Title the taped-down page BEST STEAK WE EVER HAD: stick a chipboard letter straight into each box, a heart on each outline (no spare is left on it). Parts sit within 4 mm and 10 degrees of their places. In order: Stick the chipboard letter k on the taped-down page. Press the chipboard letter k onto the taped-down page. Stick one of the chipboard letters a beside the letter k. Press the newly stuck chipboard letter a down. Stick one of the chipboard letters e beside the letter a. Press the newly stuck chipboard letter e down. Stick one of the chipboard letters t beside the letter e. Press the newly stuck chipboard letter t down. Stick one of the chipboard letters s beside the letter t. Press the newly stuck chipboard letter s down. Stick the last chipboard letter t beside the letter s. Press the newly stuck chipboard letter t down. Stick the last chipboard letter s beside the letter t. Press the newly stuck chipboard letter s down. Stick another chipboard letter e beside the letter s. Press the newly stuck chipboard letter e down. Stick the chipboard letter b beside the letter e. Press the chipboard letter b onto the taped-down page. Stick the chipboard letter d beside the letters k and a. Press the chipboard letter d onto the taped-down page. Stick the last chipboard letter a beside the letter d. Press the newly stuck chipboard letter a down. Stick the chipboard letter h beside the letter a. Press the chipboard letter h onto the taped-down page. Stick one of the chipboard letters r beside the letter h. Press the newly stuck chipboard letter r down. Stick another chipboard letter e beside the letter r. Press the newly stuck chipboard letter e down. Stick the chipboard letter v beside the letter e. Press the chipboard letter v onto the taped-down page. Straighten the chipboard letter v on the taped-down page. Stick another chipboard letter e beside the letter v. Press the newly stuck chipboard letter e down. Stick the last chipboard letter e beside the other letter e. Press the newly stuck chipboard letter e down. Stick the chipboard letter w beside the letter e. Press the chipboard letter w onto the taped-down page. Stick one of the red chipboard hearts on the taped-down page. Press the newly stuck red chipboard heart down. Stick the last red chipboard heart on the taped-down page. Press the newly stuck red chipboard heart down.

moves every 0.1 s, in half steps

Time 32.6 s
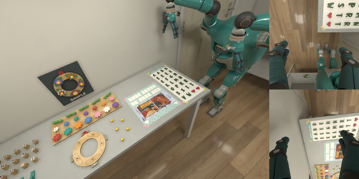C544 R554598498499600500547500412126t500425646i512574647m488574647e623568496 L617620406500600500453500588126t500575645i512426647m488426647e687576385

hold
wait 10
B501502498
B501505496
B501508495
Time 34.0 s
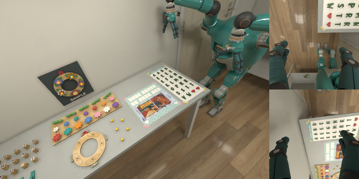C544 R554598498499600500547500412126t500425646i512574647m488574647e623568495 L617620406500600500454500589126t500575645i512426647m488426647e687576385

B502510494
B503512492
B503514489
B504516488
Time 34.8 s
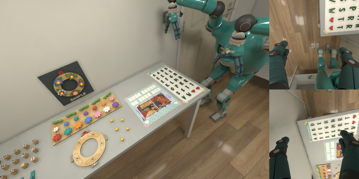C544 R557598494499600500540500408126t500425646i512574647m488574647e625568487 L613620397500600500461500592126t500575645i512426647m488426647e681576372

B506526481
B507528480
B508530479
B508532478
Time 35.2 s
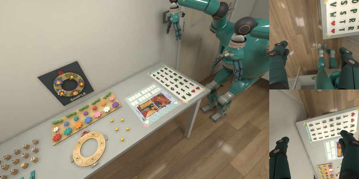C544 R559598490499600500534500406126t500425646i512574647m488574647e627568479 L608620390500600500466500594126t500575645i512426647m488426647e675576361

B508533476
B508534475
B508536474
B509537474
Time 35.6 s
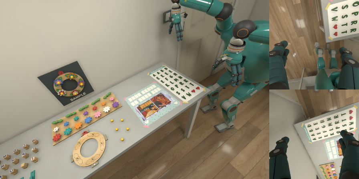C544 R561598486499600500527500404126t500425646i512574647m488574647e628568470 L603620382500600500474500596126t500575645i512426647m488426647e667576348

B509537474
B509538473
B509539472
B510540471
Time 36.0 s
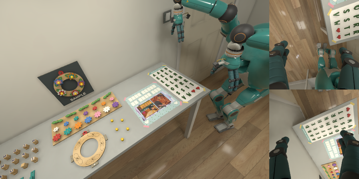C544 R563598481499600500519500402126t500425646i512574647m488574647e628568459 L596620374500600500482500598126t500575645i512426647m488426647e658576335

B510540471
B510540471
B510540471
B510540471
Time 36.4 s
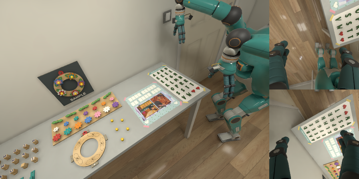C544 R564598475499600500510500401126t500425646i512574647m488574647e627568448 L588620366500600500491500600126t500575645i512426647m488426647e646576321

B510540472
B510540472
B509539472
B509538472
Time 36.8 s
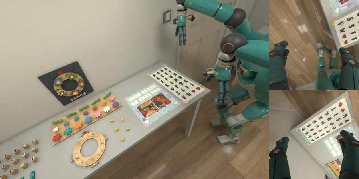C544 R565598469499600500502500400126t500425646i512574647m488574647e626568437 L579620358500600500499500600126t500575645i512426647m488426647e633576309

B509538472
B509538473
B509537474
B509535475
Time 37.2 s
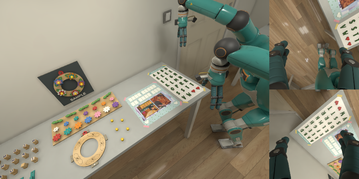C544 R566598464499600500494500400126t500425646i512574647m488574647e623568427 L571620352500600500507500600126t500575645i512426647m488426647e621576299

B508533476
B508532477
B508531478
B507529479
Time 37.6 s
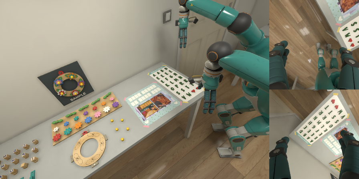C544 R566598459499600500487500401126t500425646i512574647m488574647e621568418 L563620348500600500514500599126t500575645i512426647m488426647e609576291

B506527480
B506526481
B506524483
B505522485
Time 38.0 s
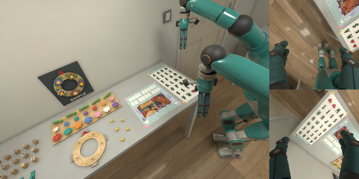C544 R565598456499600500481500402126t500425646i512574647m488574647e618568411 L557620344500600500519500598126t500575645i512426647m488426647e599576285

B504520486
B504518487
B504515489
B503513491
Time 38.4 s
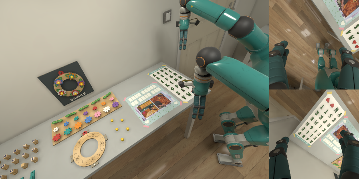C544 R565598453499600500478500403126t500425646i512574647m488574647e616568407 L553620342500600500523500597126t500575645i512426647m488426647e592576281

B502511492
B502509493
B502506495
B501504497
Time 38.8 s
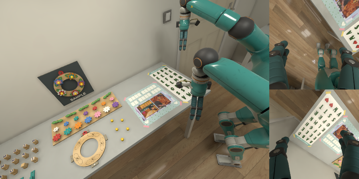C544 R565598452499600500476500403126t500425646i512574647m488574647e615568404 L550620342500600500525500597126t500575645i512426647m488426647e588576279

hold
B500501499
B502503498
B504507495
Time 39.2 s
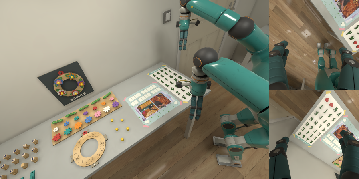C544 R565598452499600500475500403126t500425646i512574647m488574647e614568404 L550620342500600500525500597126t500575645i512426647m488426647e587576279

B505510492
B506512490
B508514489
B509517487
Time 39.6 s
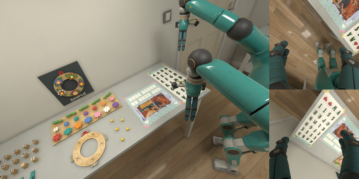C544 R563598451499600500472500404126t500425646i512574647m488574647e612568402 L545620341500600500528500596126t500575645i512426647m488426647e581576278

B510520484
B512522482
B513524480
B514526479
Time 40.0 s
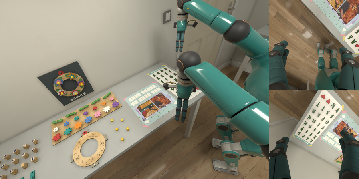C544 R561598450499600500467500406126t500425646i512574647m488574647e606568398 L536620341500600500534500594126t500575645i512426647m488426647e569576275

B515528478
B516529476
B517531474
B518533473
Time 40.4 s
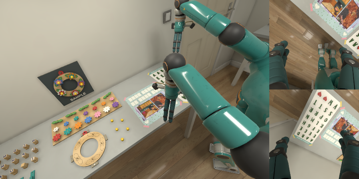C544 R557598448499600500460500408126t500425646i512574647m488574647e599568393 L524620341500600500541500591126t500575645i512426647m488426647e553576273

B519535472
B520535471
B521536470
B521537470
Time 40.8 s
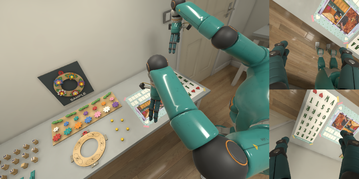C544 R552598446499600500452500412126t500425646i512574647m488574647e589568388 L509620343500600500548500587126t500575645i512426647m488426647e533576273

B521538469
B521539468
B521540468
B522540468
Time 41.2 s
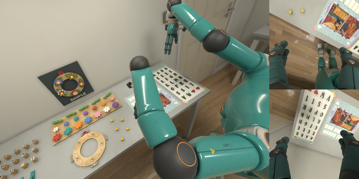C544 R546598444499600500444500417126t500425646i512574647m488574647e578568383 L494620346500600500557500582126t500575645i512426647m488426647e511576274

B522539468
B522539467
B522539468
B522539469
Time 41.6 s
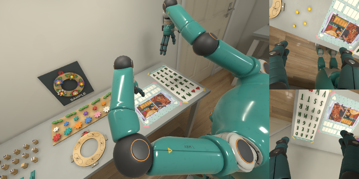C544 R540598444499600501436500423126t500425646i512574647m488574647e566568379 L479620350500600500564500576126t500575645i512426647m488426647e488576277

B521538469
B520537470
B520536471
B519534472
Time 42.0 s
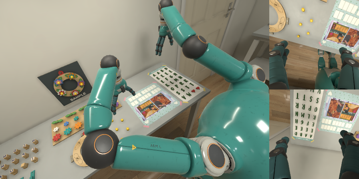C544 R535598443499600501429500429126t500425646i512574647m488574647e554568377 L465620356500600500571500570126t500575645i512426647m488426647e468576282

B518533472
B517532474
B517531475
B516528477
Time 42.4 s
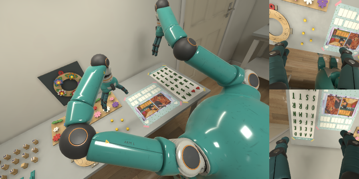C544 R530598443500600501424500435126t500425646i512574647m488574647e544568375 L454620362500600500576500565126t500575645i512426647m488426647e451576288

B515526478
B513525480
B512523482
B511520484
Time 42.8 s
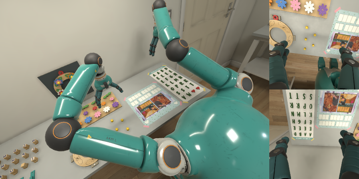C544 R527598444500600501420500440126t500425646i512574647m488574647e536568375 L446620367500600500580500560126t500575645i512426647m488426647e437576294

B509518486
B508515487
B507512489
B505510492
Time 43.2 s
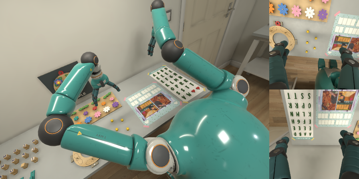C544 R525598444500600501418500442126t500425646i512574647m488574647e531568375 L441620370500600500582500557126t500575645i512426647m488426647e430576298

B504508494
B503505496
hold
hold
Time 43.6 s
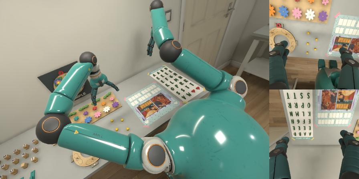C544 R524598444500600501418500443126t500425646i512574647m488574647e530568375 L440620371500600500583500556126t500575645i512426647m488426647e427576299

hold
hold
hold
hold
hold
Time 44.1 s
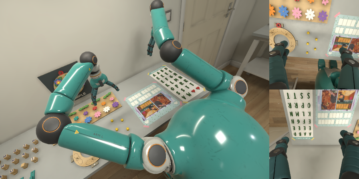C544 R524598444500600501418500443126t500425646i512574647m488574647e530568375 L440620371500600500583500556126t500575645i512426647m488426647e427576299

Rt500502500i500498500m500498500 L498500481
Rt500511500i500489500m500489500 L492500459
Rt500512500i500488500m500488500 L488500440
Rt500510499i500489499m500489499 L485500427
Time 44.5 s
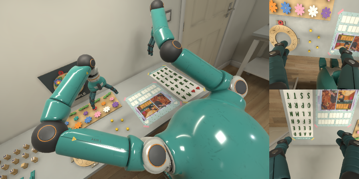C544 R524598444500600501418500443112t500434646i512564647m488564647e530568375 L439620363500600500583500556126t500575645i512426647m488426647e425577292

Rt500507499i500490499m500490499 L485498418
Rt500506500i500489500m500489500 L483498413
Rt500506500i500488500m500488500 L484500416
Rt500506500i500488498m500488498 L485500423e496540437
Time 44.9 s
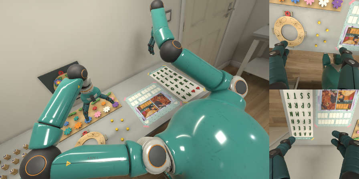C544 R524598444500600501418500443091t500443646i512551647m488551647e530568375 L436620345500600501583499556126t500575645i512426647m488426647e424584275

Rt500508500i500488493m500488493 L489500438
Rt500508500i500487487m500487487 L490502454
Rt500509499i500488487m500488487 L496500476
Rt500509495i500489491m500489491
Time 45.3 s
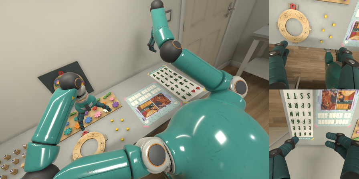C544 R524598444500600501418500443064t500452645i512533635m488533635e530569375 L434620335500600501583499556126t500575645i512426647m488426647e424589266

Rt500509491i500497496m500497496
Rt500510488i500498499m500498499
Rt500512489i500497500m500497500
Rt500510493i500497500m500497500
